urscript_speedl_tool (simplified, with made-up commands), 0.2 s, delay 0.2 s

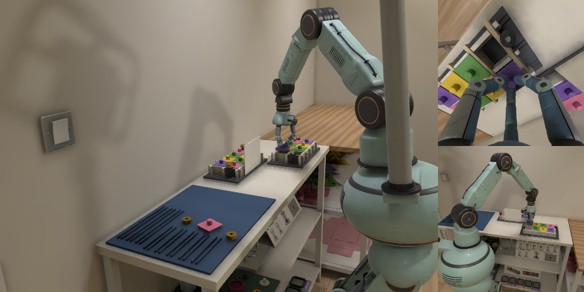R 265 447 1549, 1 100 0, -99 1 14, 10, tips 0 -12 146, 12 7 146, -11 7 146. Base. Camera 537, -1 28 96, 100 4 0

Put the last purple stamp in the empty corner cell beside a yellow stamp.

speedl(in_tool([-0.001, 0.000, 0.023, 0.01, -0.01, 0.04]), a=5)
rq_move(255)
set_thumb([0.000, 0.000, 0.000])
set_index([0.000, 0.000, 0.000])
set_middle([0.000, 0.000, 0.000])
set_base([0.000, 0.000, 0.00])
